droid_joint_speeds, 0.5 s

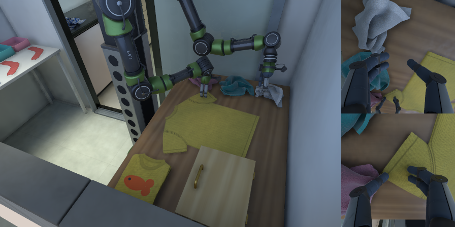R joints -53 -3 100 31 -70 129, 282 139 21, 0 0 -100, 19 -98 0, 40, tips 0 -29 146, 12 28 146, -12 28 147. L joints 5 17 89 40 -96 108, 581 198 107, 0 0 -100, 26 -97 0, 38, tips 0 28 145, 12 -27 146, -12 -27 146. Torso joints 674. Base. Camera 632 -799 813, -39 61 -69, 87 48 -7

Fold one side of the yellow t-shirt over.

[0.00, 0.00, -0.04, 0.01, 0.02, -0.02, 0.69, 0.000, 0.003, -0.001, 0.000, -0.003, -0.001, 0.000, 0.000, 0.000, 0.00, 0.00, 0.00, 0.00, 0.00, 0.00, 0.70, 0.000, 0.000, 0.000, 0.000, 0.000, 0.000, 0.000, 0.000, 0.000, 0.000, 0.000, 0.000, 0.000]
